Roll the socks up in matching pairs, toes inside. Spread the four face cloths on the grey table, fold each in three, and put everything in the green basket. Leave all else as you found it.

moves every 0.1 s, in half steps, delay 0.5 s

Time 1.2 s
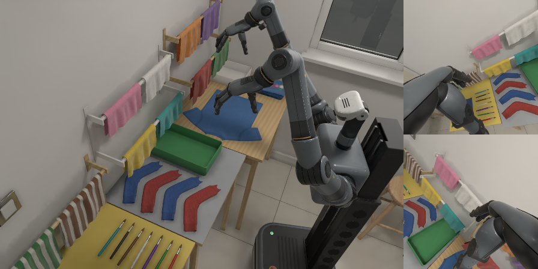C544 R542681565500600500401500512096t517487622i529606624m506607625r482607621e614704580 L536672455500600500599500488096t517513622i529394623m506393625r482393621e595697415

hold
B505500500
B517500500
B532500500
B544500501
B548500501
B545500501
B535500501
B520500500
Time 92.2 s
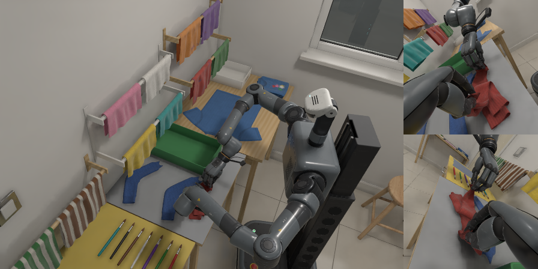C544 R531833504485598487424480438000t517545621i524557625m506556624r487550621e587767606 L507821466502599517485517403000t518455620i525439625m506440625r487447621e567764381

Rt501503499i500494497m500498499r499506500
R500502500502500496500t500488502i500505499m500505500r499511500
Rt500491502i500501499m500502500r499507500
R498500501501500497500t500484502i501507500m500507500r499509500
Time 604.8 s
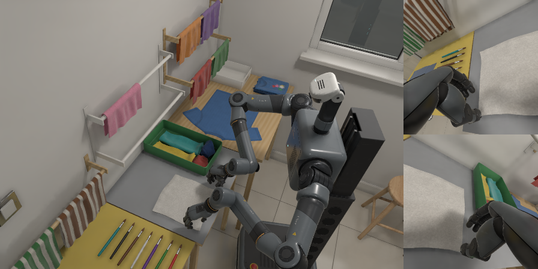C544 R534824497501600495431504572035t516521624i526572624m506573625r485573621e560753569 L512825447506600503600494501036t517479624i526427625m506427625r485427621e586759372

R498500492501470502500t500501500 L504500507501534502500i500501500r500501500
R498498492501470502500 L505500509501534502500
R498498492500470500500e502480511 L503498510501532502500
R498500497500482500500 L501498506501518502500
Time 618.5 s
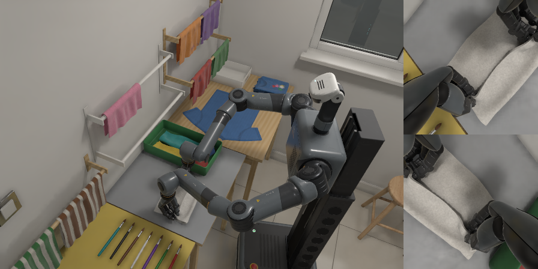C544 R509833502559579483424562521000t517541622i524554625m506557624r487550621e559749569 L489834461552578467566438458000t517454621i524443624m506445624r487449621e548759412

R500498500502500503500t501507498i500496498m500497499r499506500 L497498502502500503500t501499499i500505498m500500499r499494500
R498496501502500503500t500492501i501507500m500505500r499513501 L498496501502500503500t500513503i500495500m500493501r499493500
R498494501500500504500t500495501i500503500m500501500r499507500 L498494501502500503500t500511503i500498500m500496501r499493500
R497494502500500504500t500488501i501508500m500506500r499508500 L496494500503500505500t500518503i501493500m500491501r499491500
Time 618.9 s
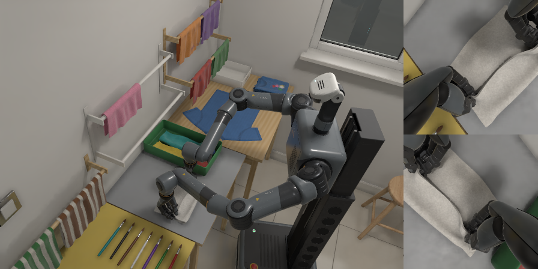C544 R510833501559579483424562521000t517541622i524554625m506557624r487550621e559749569 L487834461552578467566438458000t517454621i524443624m506445624r487449621e547759414

R495492503501500506500t500494501i500503500m500502500r500502499 L497492502503500505500t500508501i500497500m500497500r500495500
R495488503503500510500t500492500i501507500m500507500r499507500 L495490503505500509500t500508500i501493500m500493500r499492500
R493486504505500516500t500499500i500501500m500501500r500502500 L493486504510500513500t500500499i500499500m500499500r500498500
R490482503506500518500t500494500i501506500m500506500r499507500 L490480503512500516500t500505500i501494500m500494500r499493500
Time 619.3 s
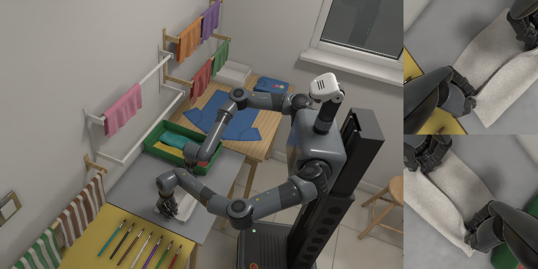C544 R510832501557581484422559521006t517537623i525559625m506560625r486560622e559748570 L487833462550580468567440456005t517462623i525440624m506440624r487443621e548759413

R489478504506500518500t500499500i500502500m500501500r500502500 L489476504512500516500t500501500i500498500m500498500r500498500
R486474508505500520500t500493500i501507500m500507500r499507500 L487476505512500516500t500507500i501493500m500493500r499493500
R486476508504500519500e501476509 L485476506509498516500
R491484505503500510500e500484504 L491484505506500510500m500496500e505492488
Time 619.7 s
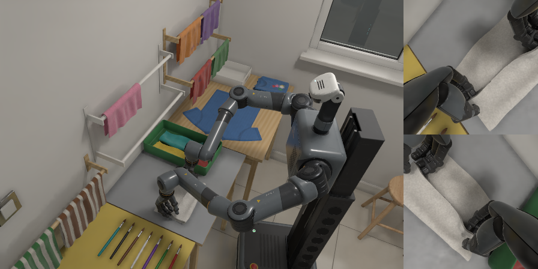C544 R508830502550585485418552523019t517529624i525565625m506565625r486565621e559746572 L485831462545585472571447454021t517472624i525435624m506435625r486435621e549758409

R498494501502500503500e500496500 Lm500499500
hold
hold
R465506520503500512500t500499500i500501500m500501500r500501500 L477504516506498510500t500501500i500499500m500499500r500499500
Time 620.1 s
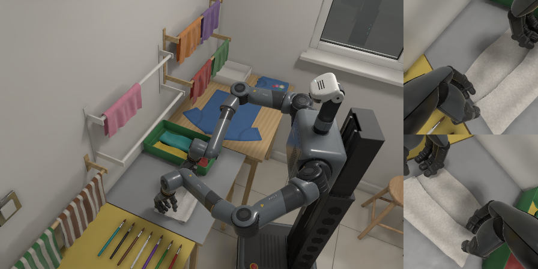C544 R505825504538592489411539524030t517524624i526570625m506570625r485571621e560742574 L482826464534592479577460451031t517477624i526429624m506429625r485429621e551757404

R435510540507500524500t500498500i500502500m500502500r500502500 L456510528514498520500t500502500m500498500r500498500
R431514545508500526500 L454514532515500521500i500499500
R441516539507500528500t500498500 L459516529516500523500t500502500i500498500m500498500r500498500
R459518529507500528500i500501500m500501500r500501500 L470516520515500526500
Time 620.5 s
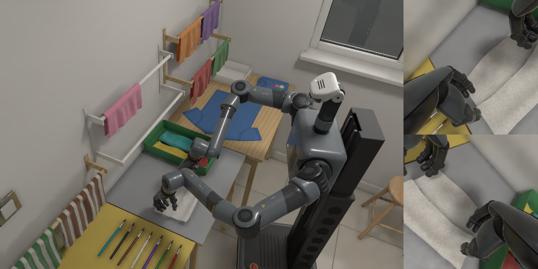C544 R504825504535593490410536525033t517522624i526572625m506572625r485572621e560741575 L480826464531593480578463450034t517479623i526428624m506428625r485427621e551756403

R475516517508500526500e500510500 L483516510514500524500
R490520506506500518500 L493520504511500515500
R497524502 L498524501
R499526503 L498524501
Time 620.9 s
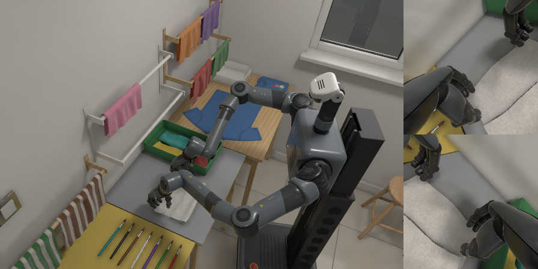C544 R490828512518598494405519526037t517520624i526574625m506574625r485574621e561744575 L471829471517598490582480447038t517480623i526426624m506426625r485425621e551760406

R499526503 L500526500
R500520500 L501522502
R502514499t500502500i500498500m500498500r500498500 L502514499t500498500i500502500m500503500r500503500
Rt500505499i500497499m500498499r501493500 Lt500496500i500501500m500501500r501506500
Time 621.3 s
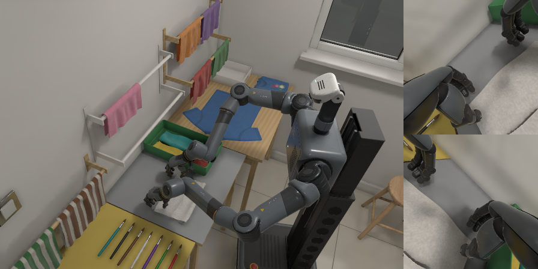C544 R486832515505600498404506527038t517520624i526574625m506574625r485575621e561747575 L468833472506600497584493446039t517481623i526425624m506425625r485425621e554765404

R502504499499500498500t500503500i500497500m500497500r500498500 L502506496499500498500t501488498i500506499m500503499
R502502499498500497500t500504500m500498500r500495500 L502506496498500497500t502476494i499513497m500507498r500504500
R503502498t501512498i500494499m500496499 L504506495t503468489i499519495m500510497r500502500
R506502499501500497500t502522494i499487497m500493498r500496500 L505504497496500498500i499516496m500509498r500503500
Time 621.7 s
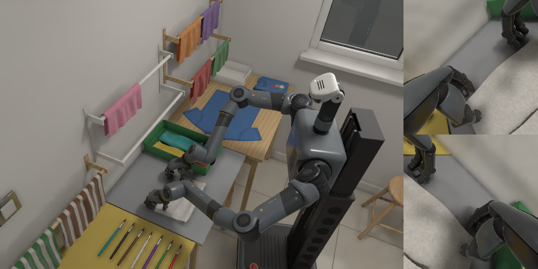C544 R486836515505600498404506527037t517520624i526574625m506574625r485574621e561750574 L468837473506600497584494446038t517481623i526426624m506426625r485426621e554767406

R508502498501500497500t504532488i498481494m500490496r500496500 L507502496t502484494i499510498m500507499r500505500
R508500498499500498500t503525490i499485496m500491498r500496500 L507500496498500497500i499510497m500506499r500505500
R508500498499500498500i499490497m500493498r500495500 L506500494t501488495i499511497m500506499r500505500
R504500500499500498500t501513495m500495500 L504502495t501490497i499511498m500505500r500505500
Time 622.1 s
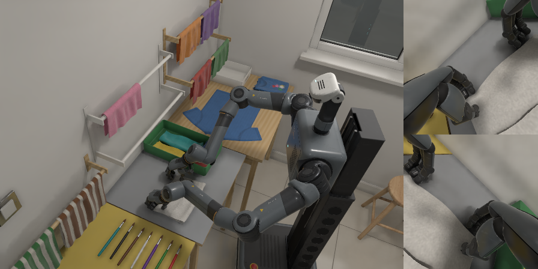C544 R487836515506600497404507527029t517525623i526571625m506571625r485569621e561750574 L469838472507600496584492446009t518460619i525437622m506433623r485431621e554767406

Rt501511496i499490498r500496500 Lt500495499i499508499m500503501
Rt500506498i499492498m500497500r500496500 Lt500498500i499506499r500504500
Rt500502500i499494499m500498500r500496500 Lt500501501i500505499r500504500
Rt500499501i500496500m500498501r500497500 Lt499503502i500503500m500501500
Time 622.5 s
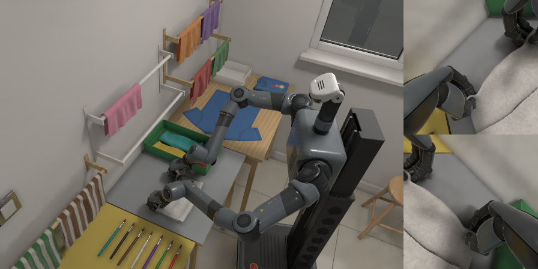C544 R488837514508600497404508527001t518544618i525561622m506562622r486564621e561750575 L470838471509599495584490446000t519455618i525438622m506439622r486436621e554766405

Rt499497502i500498500m500499501 Lt499505502i500502500
Rt499496502r500498500 Lt499505502i500501500r500501500
Rt499496502i500499500r500498500 Lr500501500
Rt500496501 Lt500504501m500499500
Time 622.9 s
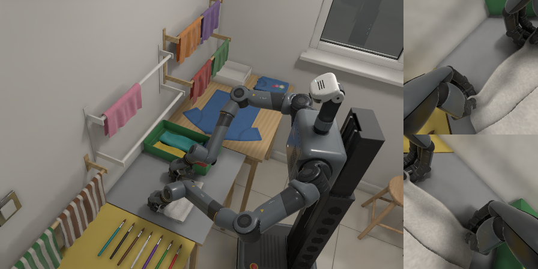C544 R489837514508600497404509527001t518542620i525560623m506561623r486559621e561750575 L470837471509600495584490446001t518457620i525439624m506440624r486442621e554766405

Ri500500501 Li500499500
Rt500497501r500499500 Lt500504501m500499501
Ri500501500 Li500499501
hold
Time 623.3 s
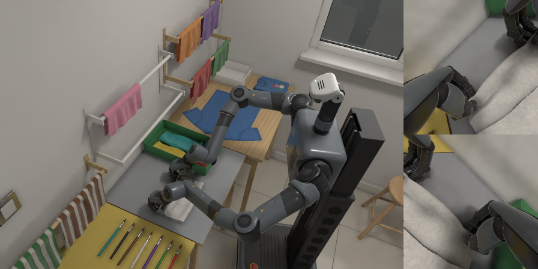C544 R489837514508600497404509527006t517537622i525559624m506560624r487556621e561750575 L470837471509599495584490446007t517463622i525440624m506440624r487444621e554766405

Li500499501
Rt500498500
hold
R502502499 L502506499t500502501
R503502498t500498501i500501501m500501501r500505500 L503506498499500498500i500499500r500496500e497492499
R503500498t500501500r500501500 L505506497e499492498
R504500500t500505499i500498499m500499500 L507506496r500498500
R504502500t501513496i499493497m500496498r500497500 Lt500497500i500501500m500501500r500503500
R503502498t502517494i499490496m500494497 L505504497t501490497i500505499m500503499
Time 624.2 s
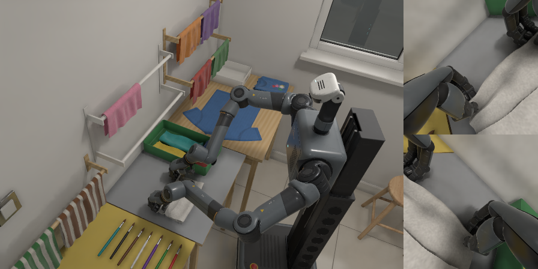C544 R489837514508600497404509527009t517535623i525560624m506560624r487555621e561750575 L470837471509600495584490446009t517465623i525440624m506440625r487444621e554766405

R502500499t503522490i499487495m500493497 Lt502480493i499511497m500506498
R502500499t503523489i499486495m500493497 L502504496t503473488i499516494m500509496r500502500
Rt503524488i499485494m500493497 Lt503474487i499516493r500502500
R502500499t504525488m500493497r500499500 Lm500508496
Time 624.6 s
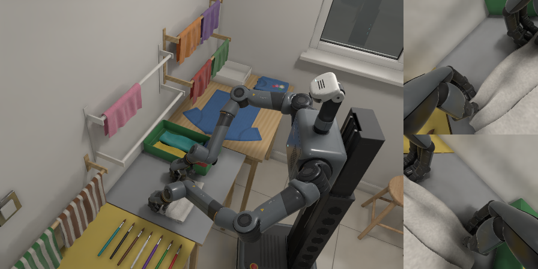C544 R490837514508600497404509527004t517538622i525559624m506559624r487556621e561749575 L471837471509599495584490446010t517466623i525439624m506440625r486441621e554765404

Ri499484494m500492497 L502502499t504475487i499517493m500508497
Lt504475487r500501500
Rt504525487i499483493r500499500 Lr500501500
Rt504526487m500491497r500498500 Lt504474487
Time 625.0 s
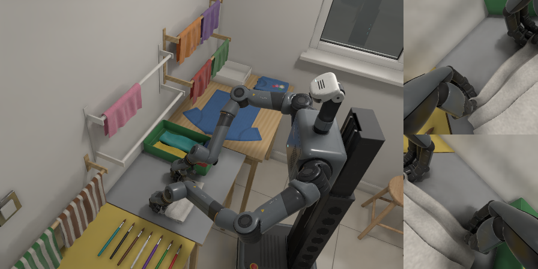C544 R490837514508600497404509527000t517541621i524558623m506557623r487555621e561749575 L472837470509599495584489446000t517459622i525442624m506443624r487444621e554765403

R501500502501500502500i499483493 Lm500508496r500501500
R501494502503500505500 L501496497502500503500
R503484501503500510500i499482493m500491496 L502486496506500510500i499518493m500509496
R506476499503500512500t504527487 L504478495508500514500
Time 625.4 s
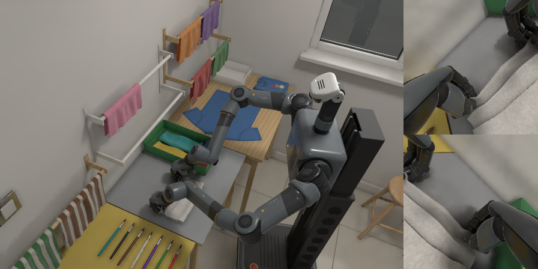C544 R490837513508600497404509527000t517541621i524558624m506557624r487554621e561749575 L472837470509599495584489446000t517458621i525442624m506443624r487446621e555765403

R510476497504500514500e503488510 L509476495508500514500
R510478497505500513500r500499500e500488504 L510478494510500513500r500501500
R510480497505500513500i498481492m500490496e500490504 L510480494511500515500
R513482495505500516500t504528486 L510480494509500516500t504474487
R515480494504500519500 L512478493509500516500i498519492
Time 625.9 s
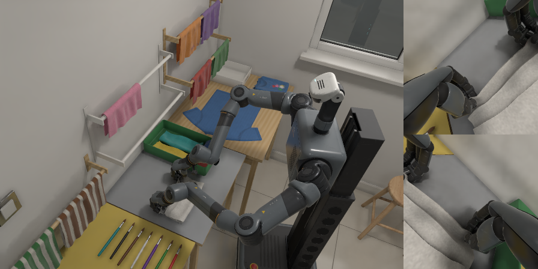C544 R491834514503600498404503527000t517541622i524558624m506556624r487552621e562748577 L472836470504600497584495446000t517457621i525442624m506443624r487447621e557765399

R518480494504500519500m500490495r500499500 L517480493512500516500
R519482493506500518500i498480492 L520482491512500516500
R521486492507500519500 L521486488512500516500
R523490491507500519500 L521490488512500516500
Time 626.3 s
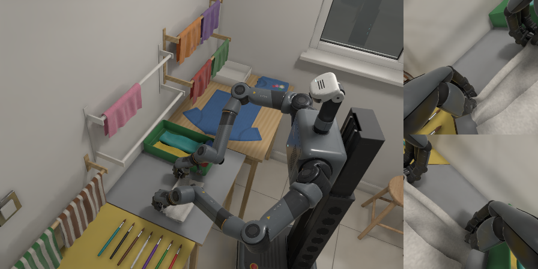C544 R493829513490600502404490527000t517541622i524558625m506556625r487552621e562747578 L474830469492600505584510446000t517457621i525442624m506443624r487448621e563766392

R523496491506500518500 L522496490511500515500m500510496
R525502490506500518500m500489495 L521502488509500516500
R525506490506500518500i498480491e495514484 L521504488509500516500t504474487
R525504490506500518500e495514484 L524506489511500515500
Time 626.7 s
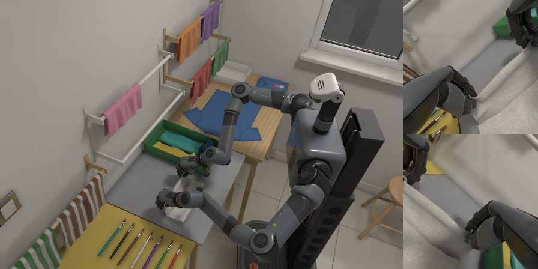C544 R496825511476597506407475526000t517542622i524558625m506556625r487551621e563747579 L478826467479597514582525448000t517457621i525442625m506443624r487448621e571770386

R525506490506500518500r500499500e495516484 L524506489512500516500r500501500
R525508490505500516500 L522508487512498516500
R522508490505500516500 L521510488508498514500
R521510492504500514500t504529486 L519512489507500512500t504474486
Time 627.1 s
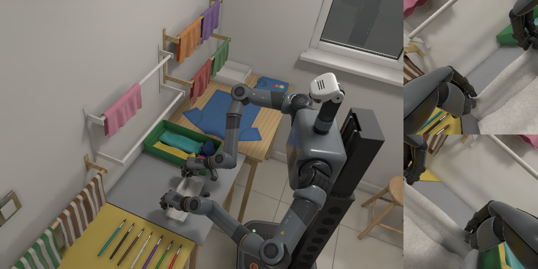C544 R501824509464593509411463525000t517542622i524558625m506556625r487551621e562750577 L482825466469593520578536449000t517457621i525441625m506444624r487448621e581777383

R518512492503500512500 L517514490506500510500
R517516493504500511500 L517518490506500510500
R517520493504500511500i498479491 L517520490508500509500
R518520494504500511500 L516522491508500509500
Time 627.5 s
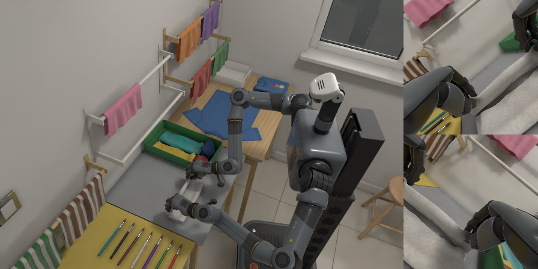C544 R505825507452587512416451524000t517542622i524558625m506556625r487550621e562754574 L487826464459587527573549453000t517457622i525441625m506443625r487449621e594787384

R514516496502500508500t504529485 L510516494505498509500
L505508497
hold
L499500498
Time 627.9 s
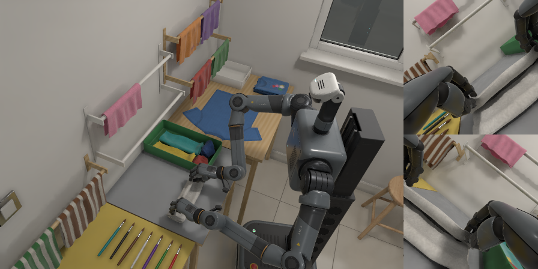C544 R509828506444582515421442522000t517542622i524558625m506556625r487550621e562760570 L491829462452582531569557456000t517457621i525441625m506443625r487449621e605795388

R500500500
Rt504525488i498480492m500490495r500501500 Lt504477489i499518493m500509496r500499500
R503500501499500498500t502513495i499487495m500494497r500503500 L502498499499500498500t502489496i499511496m500505498r500497500
R504498500500500496500t500495500i500500498m500503499r499507500e497492499 L503498498498500497500t500507501i500500499m500497499r499492500
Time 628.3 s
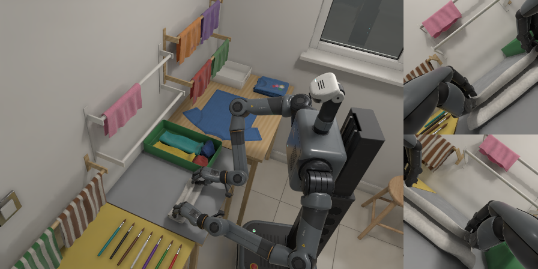C544 R511831505440579516424438521000t517542622i525559625m506556625r487550621e562762569 L493832461448579533566562458000t517457621i525441625m506443625r487449621e610799392

R506496499t500492501i500501499 L507496496498500497500t500509502i500499500m500498500
R508494498499500498500t500490501i500502499m500504499r499508500 L510494497498500497500t500512502i500497500m500495500r499492500
R510494497498500497500t499489501i500504500m500505500 L511494496t500512501i500496500m500495500r500495500
R511492496498500492500i501506500m500506500r499508500 L511490498497502495500i501495500m500494500r499494500
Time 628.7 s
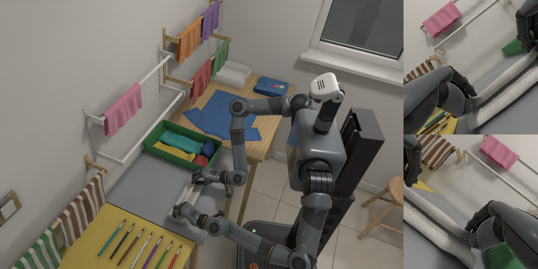C544 R511831504441579516424439522000t517542623i525559626m506556625r487551621e562762569 L493832461448579533567561458000t517457622i525441625m506443625r487448621e610799391

R515488494496500486500t500496500 L512486497493502488500t500503500
R516484491495500484500t500497500i500505500m500505500r499507500 L515484494491500484500t500502500i500496500m500496500r500495500e468440449
R518480492495500484500 L520482491489500485500i500497500m500497500r500496500
R522476490494500482500t500495500i500505500m500505500r499506500 L524478489489500485500t500505500i501494500m500495500r499494500
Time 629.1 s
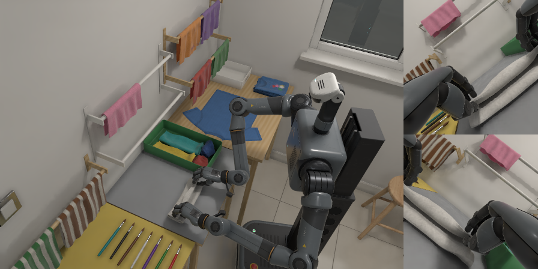C544 R514830504443581515422441522014t517531624i525561624m506562624r486560621e562761569 L495831460451581532568559457016t517470624i525438625m506438624r486439621e610796389

R525474488494500482500t500493500i501506500m500506500r499507500e499482510 L525474490491500484500t500507500i501493500m500494500r499493500
R520480491496500486500 L519480493493500488500
Rr500503500 L509492495m500497500
hold
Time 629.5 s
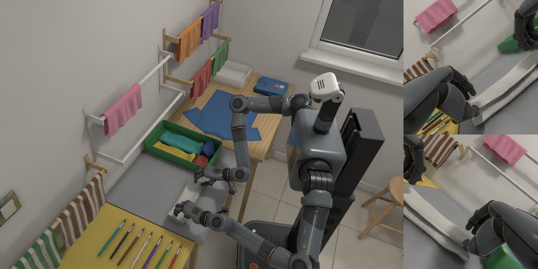C544 R517827502452587513416450524023t517527624i525567624m506567624r486567621e562759572 L498828458458587527573550453023t517473624i525434625m506433624r486434621e605785379

hold
R500500500500502500500 L499498503499504498500
R495494499498512497500t500499500i500501500m500501500r500501500 L497494502496516498500t500501500m500499500
R489490497493524492500t500498500i500502500m500502500r500502500 L491490501495530496500i500499500m500498500r500499500
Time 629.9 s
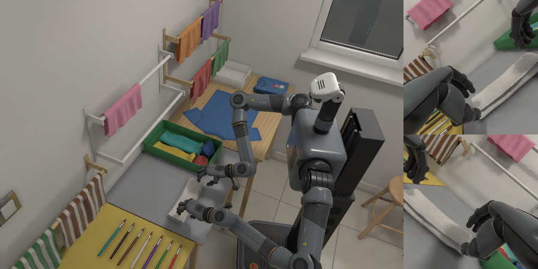C544 R521823500461591510412459525035t517521624i526572624m506573624r485573621e562756574 L503824456465591522577541451035t517479624i526427625m506428624r485427621e601775373

R487490494492528491500 L487490498494536494500
R488492495494528490500t500497500i500503500m500503500r500502500 L489492497494536494500t500502500i500498500r500498500
R487492498494526490500m500502500e495510480 L492492498494532497500i500499500m500499500
R492492498495522491500e496508481 L491492496495528499500
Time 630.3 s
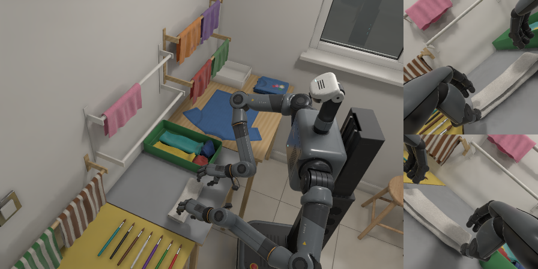C544 R521822500462592511413461528035t517521624i526573624m506573624r485573621e562757573 L502824456467592523575540447036t517480624i526427625m506427624r485427621e598771372

R492492498496522493500t500498500i500501500m500501500r500502500e497508483 L490492499496528498500i500499500m500499500
R490494499493524492500 L489494497495528496500e444426530
R487494498493526492500i500502500m500502500r500502500 L489496497493530495500t500501500m500499500r500499500e447444536
R487494498494526490500 L492498498493534495500i500499500m500499500e453462534
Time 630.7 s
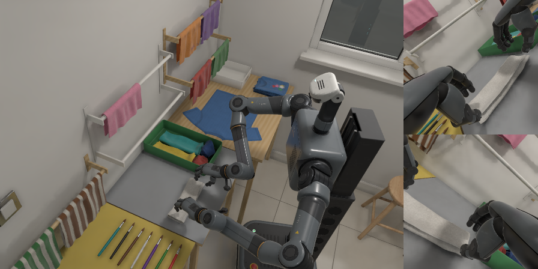C544 R518821500472595513418470548041t516518623i526576624m506576624r485576621e561760569 L500822456477594526559535427039t517481624i526425625m506425625r485425621e584750371

R488494500494528490500t500498500i500502500m500502500r500502500 L492498498493536495500t500502500i500499500m500499500r500498500
R490496503494528490500e493500481 L491500501493536492500m500499500r500499500
R490498503492528491500e489488481 L490500503493536495500
R489498504490528494500e490482487 L490500503494536497500
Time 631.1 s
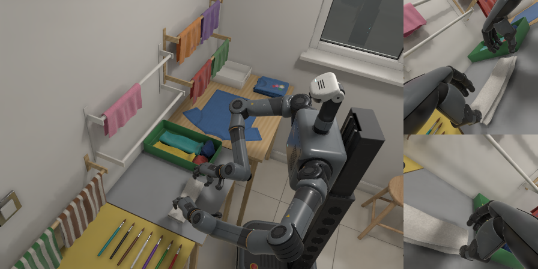C544 R516819499481597513427477564044t516516623i526577624m506577624r485577621e561762565 L498821456484595527543531415041t517482623i526424625m506424625r485424621e573735377

R490498506489528497500i500501500m500501500e491482489 L490502503495534499500
R491500505489528497500e491482489 L490504503496534500500
R490500506488528495500e492478493 L490506503498534501500
R490502506488528495500e493478495 L489508504498534501500
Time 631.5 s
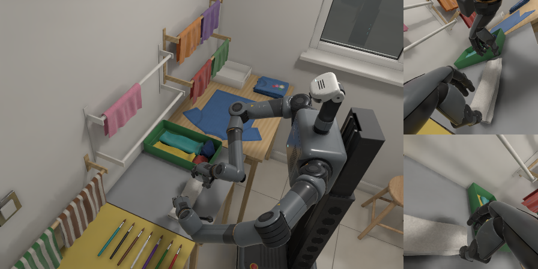C544 R514819499491599511441486579047t516515623i526579624m506579624r485579621e560763560 L496820455495597524519525405043t517483623i526424625m506423625r485423621e563731385

R490502506489528497500t501499500r500501500e493482492 L490510506496534500500i500499500
R490502506489528497500e494482494 L490510506496532500500
R491502508488528495500e494480497 L490510503496532500500
R492504507488528495500t500499500 L492514502496534500500
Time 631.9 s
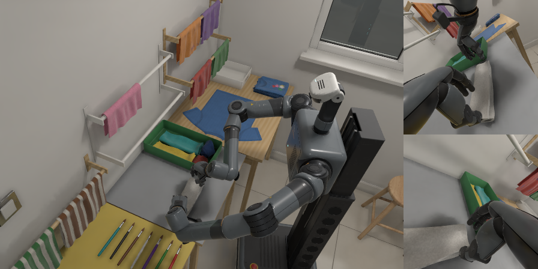C544 R512819500496600503459495591048t516515623i527579624m506580624r485579621e558758559 L494821456501597522493522403044t517483623i526424625m506423625r485423621e556733393

R493504504489528497500 L493514504497534502500
R495504503489528497500 L496512505497534502500
R499504503491526496500 L498512504496530500500
R499504503495514499500 L498514501497518499500
